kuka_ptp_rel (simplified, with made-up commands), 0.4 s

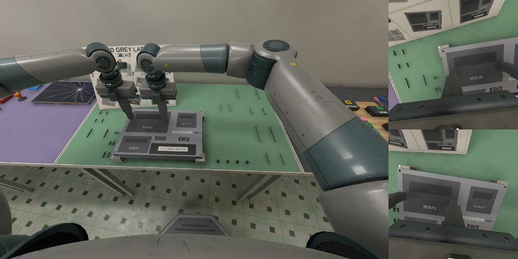R joints 93 -3 -94 81 -87 86 -96, 568 149 83, 0 0 -100, 0 -100 0, 0. L joints 93 54 -95 110 91 -87 56, 569 305 84, 0 0 -100, -1 -100 0, 0. Torso joints 612. Base. Camera 132 5 549, 62 2 -78, 3 -100 0

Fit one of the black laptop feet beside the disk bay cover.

R: PTP_REL {A1 0.58, A2 7.10, A3 0.08, A4 9.12, A5 0.04, A6 0.03, A7 2.46}
R: GRIP(40.0)
L: PTP_REL {A1 -0.32, A2 -3.49, A3 0.56, A4 4.57, A5 -0.08, A6 -0.14, A7 8.06}
L: GRIP(22.0)
